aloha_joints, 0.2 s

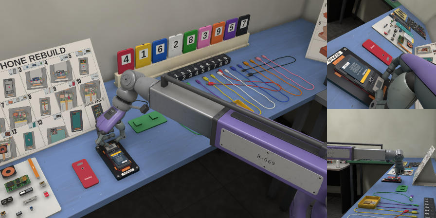R joints 25 87 206 35 -82 -77, 717 -189 32, -7 3 -100, 64 77 -3, 10, tips 17 28 104, 18 68 105, 6 36 86, -9 31 79, -18 32 70. Torso joints 592. Base. Camera 363 553 851, 18 -75 -63, -96 -26 3
[0.436, 1.517, 0.206, 0.619, -1.432, -1.345, 0.10, 0.017, 0.028, 0.104, 0.018, 0.068, 0.105, 0.006, 0.036, 0.086, -0.009, 0.031, 0.079, -0.018, 0.032, 0.070, 0.592, 0.000, 0.000, 0.000]

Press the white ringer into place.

[0.437, 1.525, 0.215, 0.589, -1.479, -1.302, 0.11, 0.017, 0.027, 0.104, 0.018, 0.068, 0.105, 0.006, 0.036, 0.086, -0.009, 0.031, 0.078, -0.018, 0.033, 0.071, 0.592, 0.000, 0.000, 0.000]
